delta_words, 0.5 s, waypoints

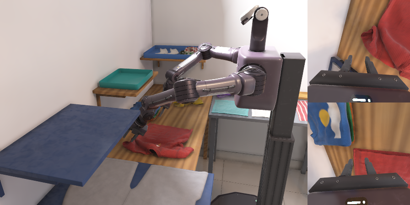R 1 752 1595, -39 92 7, 87 40 -29, 36. L -163 742 1269, -52 83 21, 85 53 2, 40. Base. Camera 1624, -1 39 92, 100 3 0

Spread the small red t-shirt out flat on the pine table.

R right 84 up 20 near 12 tipnear 2 tipright 11 L right 109 up 19 near 46 tipaway 8 ccw 27 tipright 18 B500500500
